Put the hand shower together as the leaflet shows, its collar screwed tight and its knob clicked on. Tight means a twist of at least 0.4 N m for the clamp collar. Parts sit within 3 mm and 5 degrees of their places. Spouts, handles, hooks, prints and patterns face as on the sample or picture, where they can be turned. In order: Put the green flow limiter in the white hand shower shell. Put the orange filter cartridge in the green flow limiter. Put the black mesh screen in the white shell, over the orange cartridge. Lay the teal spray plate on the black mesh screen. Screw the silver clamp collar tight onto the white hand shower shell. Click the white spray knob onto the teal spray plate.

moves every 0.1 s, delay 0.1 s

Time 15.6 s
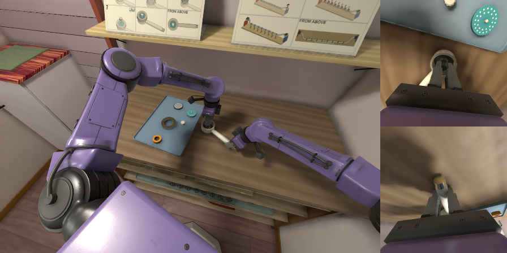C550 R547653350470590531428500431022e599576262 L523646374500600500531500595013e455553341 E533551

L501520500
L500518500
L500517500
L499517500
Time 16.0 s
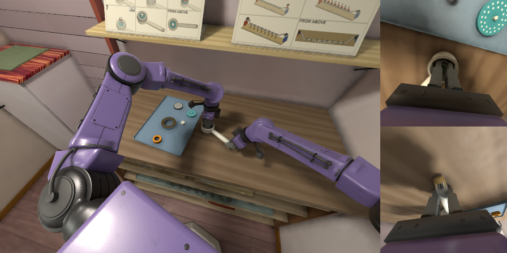C550 R547654350470591530428499431022e599576262 L523651375500600500531500595013e457556342 E533551

L499519500
L498519501
hold
L498515500
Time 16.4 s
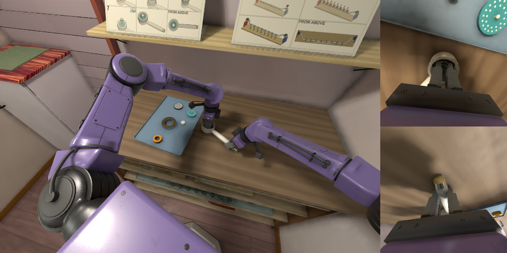C550 R547654350471591530427499432022e599576264 L524652375501600501531499595013e458557343 E533551

L498511500
L498507500e497503501
L498503501
hold
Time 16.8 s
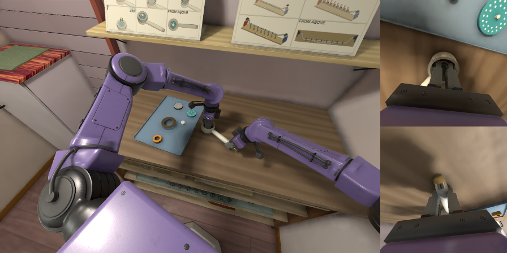C550 R547654350471591531428500431022e599576263 L524652375501600500531500595013e458557342 E533551

hold
hold
L499502500
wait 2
L499501500
L499500501500500500511
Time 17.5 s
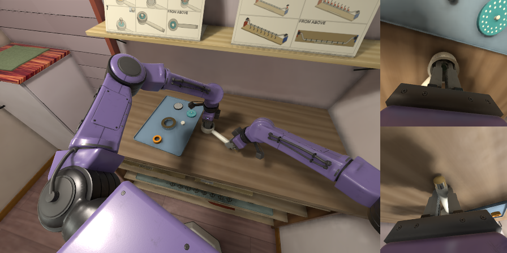C550 R547654350470591530428500430022e599576262 L523652374500600500531500595013e457557342 E533551

hold
L500499501
hold
hold
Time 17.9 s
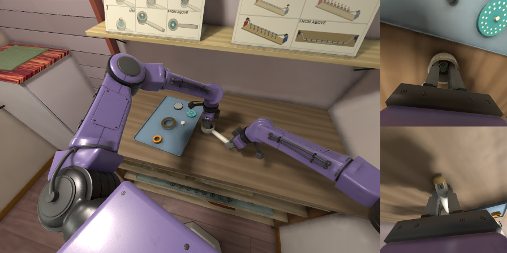C550 R547654350471591531428500430022e599576262 L523652374500600500531500595024e457557342 E533551

hold
hold
L500493500
L499485499
L492474497
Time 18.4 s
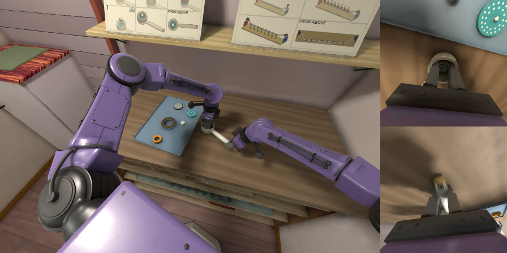C550 R547654350471591531428500430022e599576262 L523650374500600500531500595024e456556341 E533551

L480469494
L462475489e458483494
L445487484e443487491
L434499480e434496489
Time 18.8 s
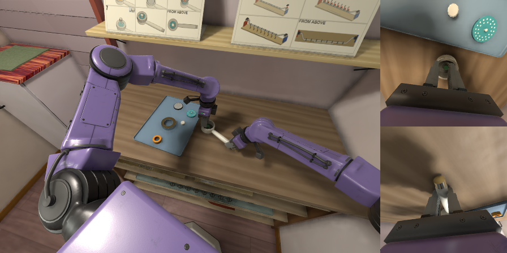C550 R547654350471591531428500430022e598576262 L516643372501600500531499595024e450551340 E533551

L429505479500500501534e430503485
L427507478
L427508477
L427508476
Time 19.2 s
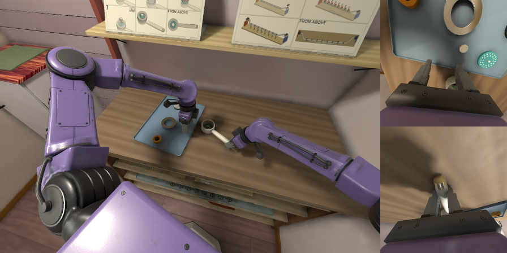C550 R547654350470591531428500430022e599576262 L492643365500600501531499595058e423552334 E533551

L428508476
L433507477
L440507479499500500500e433589446
L452507482
